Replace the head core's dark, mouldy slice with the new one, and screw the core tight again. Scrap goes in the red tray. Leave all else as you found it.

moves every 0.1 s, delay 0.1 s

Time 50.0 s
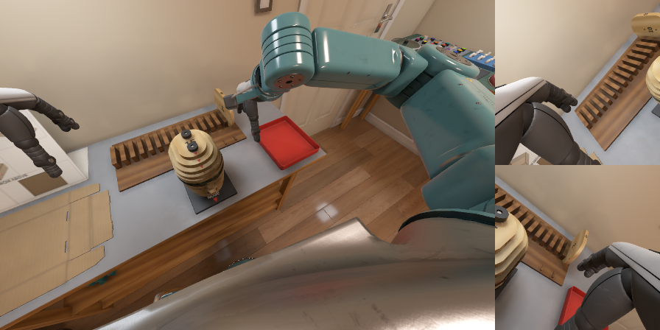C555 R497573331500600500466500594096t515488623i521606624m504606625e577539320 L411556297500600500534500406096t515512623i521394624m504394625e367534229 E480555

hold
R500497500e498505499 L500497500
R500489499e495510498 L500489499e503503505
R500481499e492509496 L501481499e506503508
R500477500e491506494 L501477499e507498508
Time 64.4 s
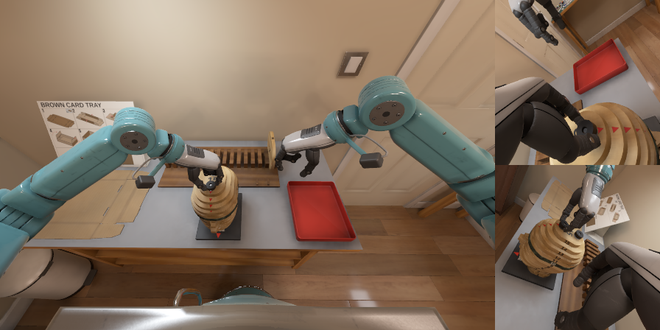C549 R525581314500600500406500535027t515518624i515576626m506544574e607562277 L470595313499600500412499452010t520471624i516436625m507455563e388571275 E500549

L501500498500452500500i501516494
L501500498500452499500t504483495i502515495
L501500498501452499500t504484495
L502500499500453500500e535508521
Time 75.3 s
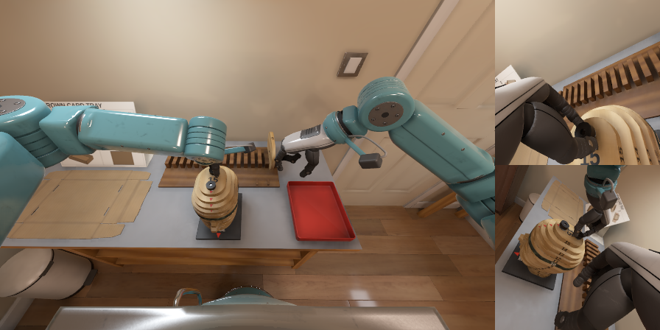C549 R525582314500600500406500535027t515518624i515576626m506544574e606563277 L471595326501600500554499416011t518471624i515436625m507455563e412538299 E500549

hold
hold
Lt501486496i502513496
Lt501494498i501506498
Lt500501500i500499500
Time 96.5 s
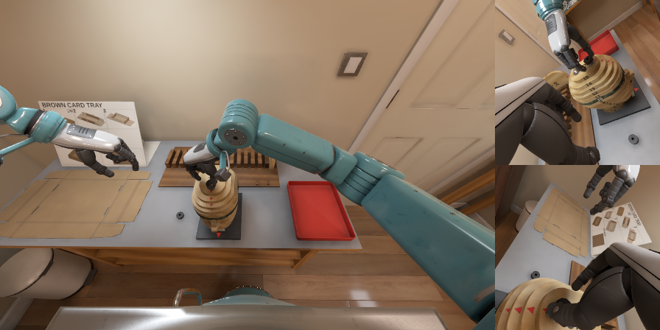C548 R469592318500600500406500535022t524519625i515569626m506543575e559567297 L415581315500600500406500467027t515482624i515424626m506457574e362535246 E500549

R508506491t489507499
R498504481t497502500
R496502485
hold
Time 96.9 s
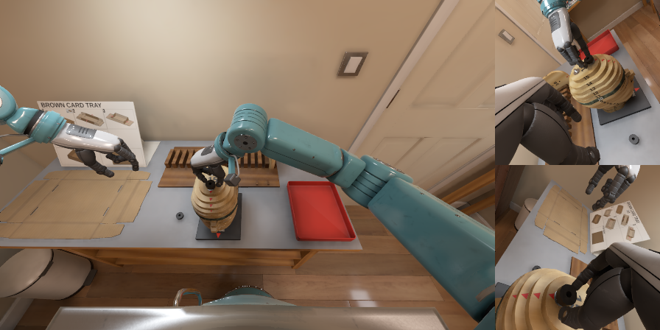C548 R470594313500600500406500535016t514525624i515569626m506544575e561570295 L415581315500600500406500467027t515482624i515424626m506457574e362535246 E500549

Rt501500500
hold
R500499501
R504498510
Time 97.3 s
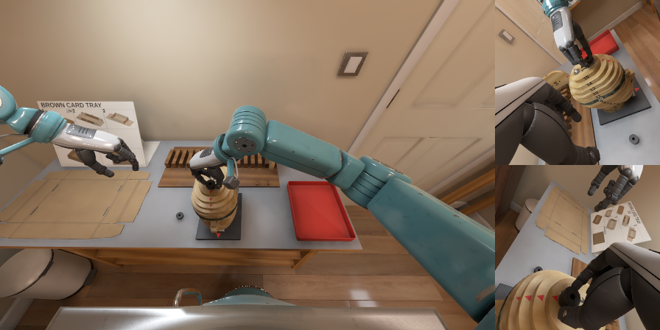C549 R470594313500600500406500535016t515525624i515569626m506543575e561570295 L415581315500600500406500467027t515482624i515424626m506457574e362535245 E500549

R508497519
R514497513
R515498498
R503500475
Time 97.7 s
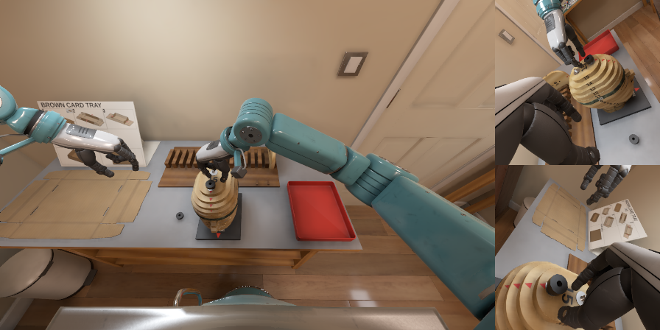C549 R475593317500600500406500535016t515525624i515569626m506544575e565569295 L415581315500600500406500467027t515482624i515424626m506457574e362535245 E500549

R487500461e492503499
R472501471
R469501495i502489499
R486499527
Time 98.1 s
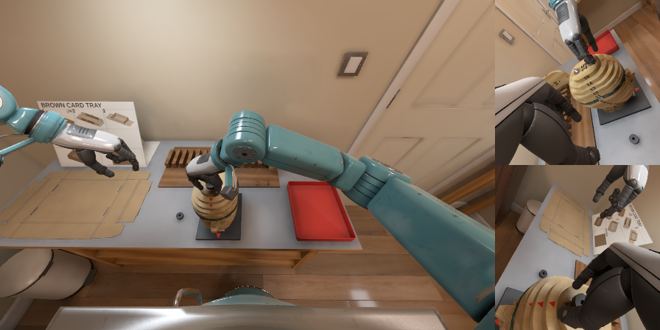C548 R467593308500600500406500535016t515525624i515569626m506544575e558569296 L415582315500600500406500467027t515482624i515424626m506457574e362535246 E500549

R508500542i500499500
R527500528
R532500504
R514501473t497504499
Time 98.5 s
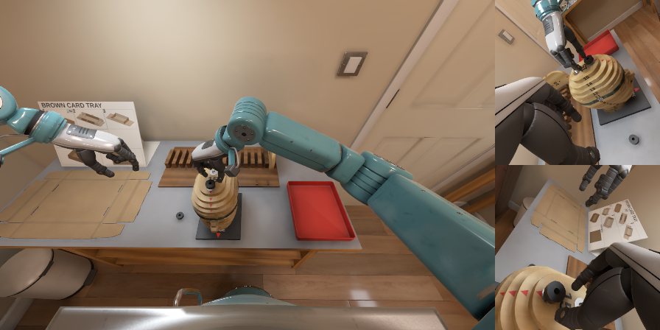C549 R474593317500600500406500535017t516524625i515569626m506544575e564568295 L415582315500600500406500467027t515482624i515424626m506457574e362535245 E500549

R493500459t499501500
R482500472
R485502495i502489498
R494502513i500497499
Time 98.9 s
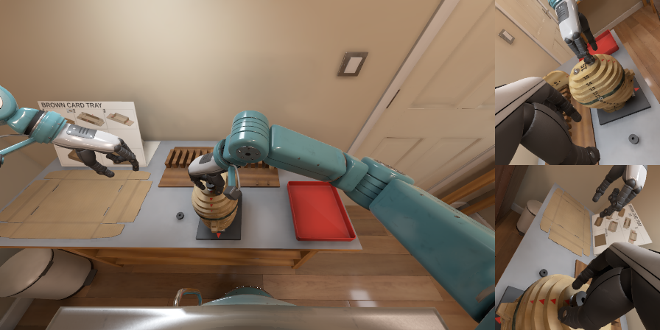C548 R470593308500600500406500535016t515525625i515569625m506544575e561570295 L415582315500600500406500467027t515482624i515424626m506457574e362535245 E500549

R502504518
R504503513
hold
hold
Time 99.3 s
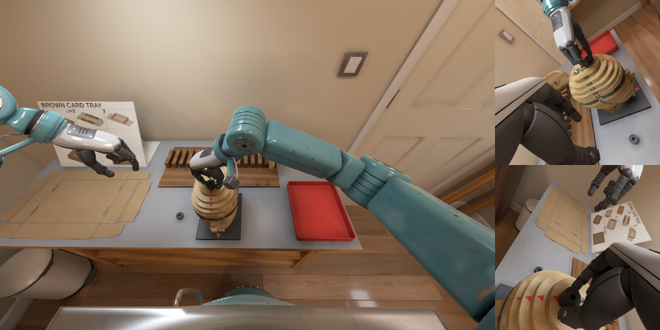C549 R470594313500600500406500535016t515525625i515568625m506544575e561569295 L415582315500600500406500467027t515482624i515424626m506457574e362535245 E500549

hold
Rt500504500i500499501
Rt500506500i500496501
Ri500495500
Rt500504499i500495499m500500499
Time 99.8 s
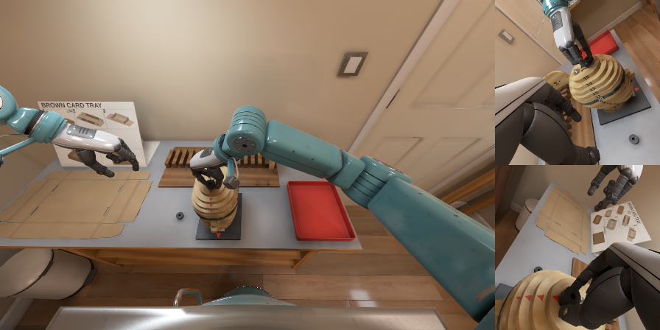C549 R470594313500600500406500535012t515528625i515567626m506544575e561569295 L415582315500600500406500467027t515482624i515424626m506457574e362535245 E500549

Rt501510497i501490497m500500497
Rt501513496i502488496
R500500500500497500500t501514496i502487496m500500497
R500500500500481500500t501515496i502486496m500500497
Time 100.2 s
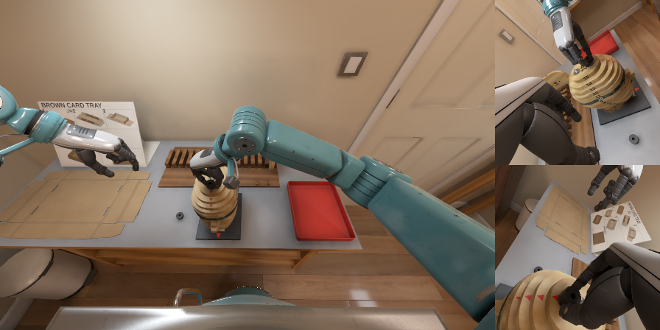C549 R470594313500600500406500533010t515529624i515566625m506544572e561569295 L415582315500600500406500467027t515482624i515424626m506457574e362535245 E500549

R500500500500463500500m500500497
R500500500500453500500m500500497
R500500500500451500500m500500497
R499499500500451500500
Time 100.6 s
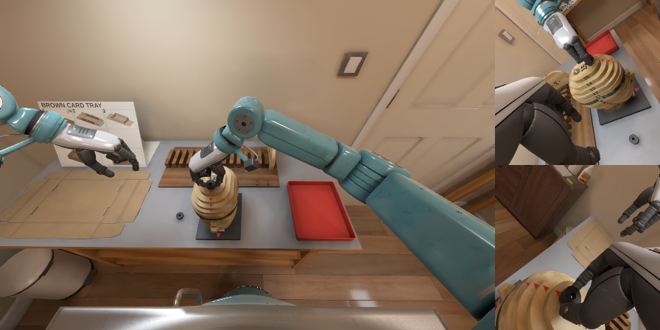C549 R470594313500600500402500482010t515530624i515566625m507544568e559566296 L415582315500600500406500467027t515482624i515424626m506457574e362535245 E500549

R499499500500455500500i503485495m500500497
R500498500500471501500e479483504
R500497500m500500497
R501497500
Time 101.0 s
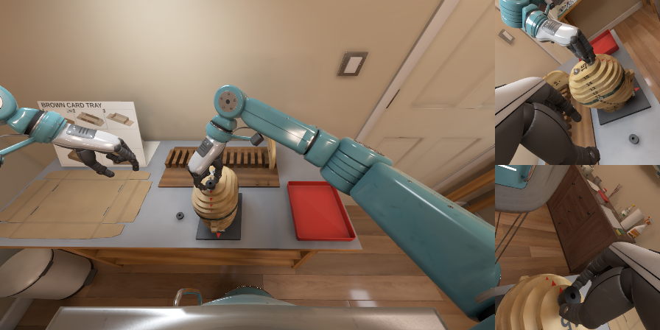C549 R470593313499600500424499435010t515529624i516565625m507544565e548559298 L415582315500600500406500467027t515482624i515424626m506457574e362535245 E500549

hold
Rt501515495m500501499
hold
R500498500 Lt500502500i500497500
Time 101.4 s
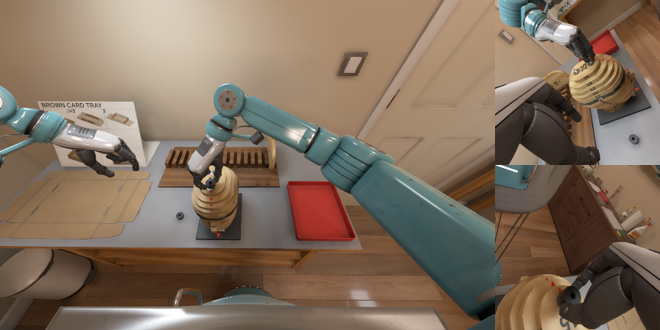C549 R470593313499600500424499436011t515530624i516565625m507545563e548559298 L415582315500600500406500467027t515482624i515424626m506457574e362535245 E500549

R502490500500501500500 Lt500508500i500492500
R506482500500504500500
R518486501500513499500e528496503
R530495502500523500500
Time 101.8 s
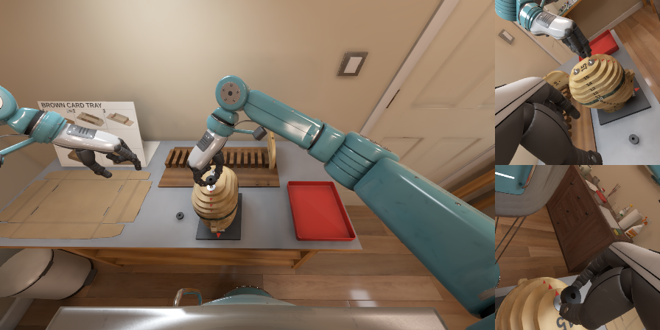C549 R474588313500600500418500442011t515530624i516565625m507545563e553557299 L416582315501600500406500467038t515489624i515417626m506457574e362535245 E500549

R539501502500529500500
R543503501500532500500 L501500500
R544505501499533500500 L502502501500496500500
R544507501499533500500 L505504502499492499500
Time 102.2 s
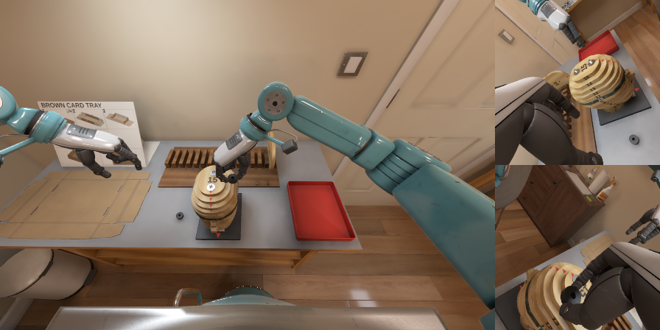C549 R489589313500600501402500478011t515530624i516565625m507545563e571560297 L416582315501600500406500466038t515490624i515417626m506457574e362535245 E500549

R543513501499534500500 L508506502498489498500
R540521501500533500500 L510508502498486497500
R531535501500529500500 L511509503498484496500
R522547501500523500500 L512509503498482496500
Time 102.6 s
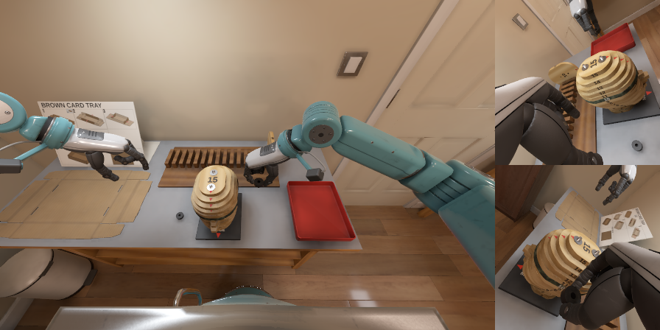C549 R507598314500600500405500531011t515530624i516565625m507545563e596567284 L420585316505600497415503447038t515490624i515417626m506457574e362536244 E500549

R511554501499516500500 L513510504498481496500
R504555500500511500500 L514510504498481496500
R500556500500508500500 L513510504497481495500
R500556500500507500500 L513509503497481495500
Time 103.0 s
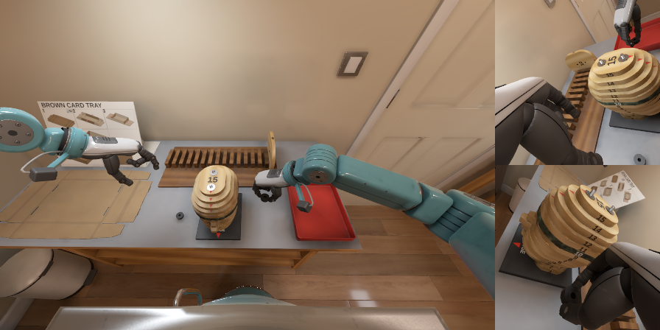C549 R510621314499600500412500548011t515530624i516565625m507545563e599577275 L426589317512599496433505426038t515490624i515417626m506457574e362537244 E500549

R500554499500507499500e494521486 L513510503497481496500
R500549499501507500500e493519488 L513510503498481496500
R500542500501506500500 L513509503498481496500
R500535500500504500500 L513510503497481495500
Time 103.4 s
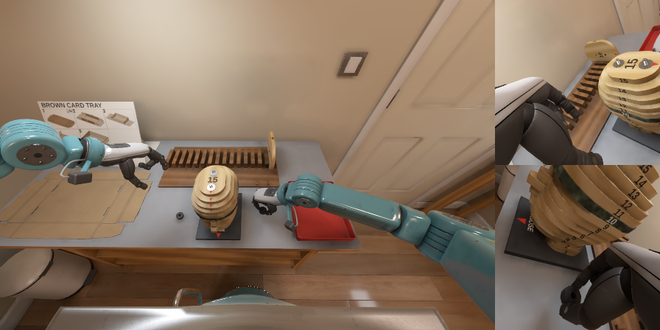C549 R510642314500600500418500557011t515530624i516565625m507545563e596586269 L432593318519598496456505410038t515490624i515417626m506457574e362538246 E500549

R500526500 L514510503497481495500
R500519500 L514510503498481496500e504500514
R500510500 L516511503498481496500e506501518
L519512503498482496500e508503523
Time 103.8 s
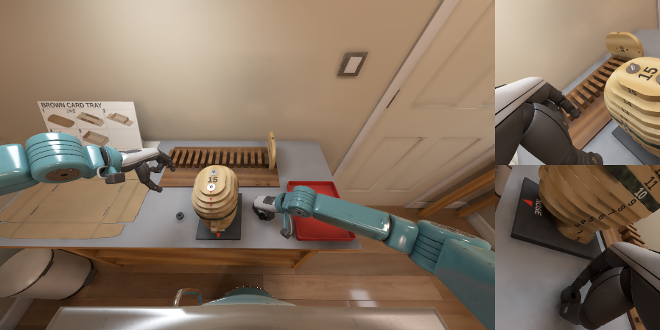C549 R510651314500600500418500558011t515530624i516565625m507545563e594589268 L438598320526597499483503402038t515490624i515417626m506457574e364538252 E500549

R500500500 L521513502498485497500
L520511502499489498500
L518509501499494498500
L513507500
